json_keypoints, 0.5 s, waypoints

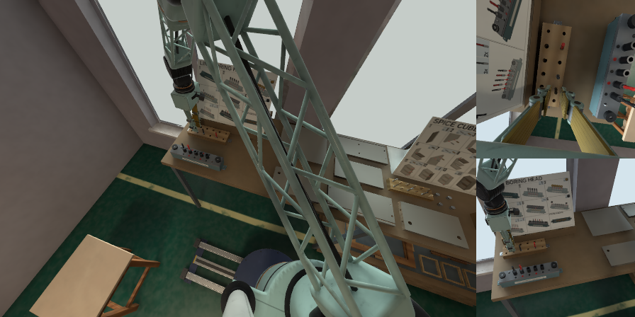R 604 678 81, 0 0 -100, -100 -1 0, 25. Base. Camera 46 233 781, 51 18 -84, 33 -94 0
{"arm": {"points": [603.7, 678.2, 201.0, 625.9, 678.5, 80.9, 581.3, 677.9, 81.0]}, "base": [0.0, 0.0, 0.000]}

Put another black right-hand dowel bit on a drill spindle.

{"arm": {"points": [602.7, 677.7, 191.2, 612.7, 678.0, 71.3, 592.7, 677.7, 71.2]}, "base": [0.0, -0.1, 0.000]}
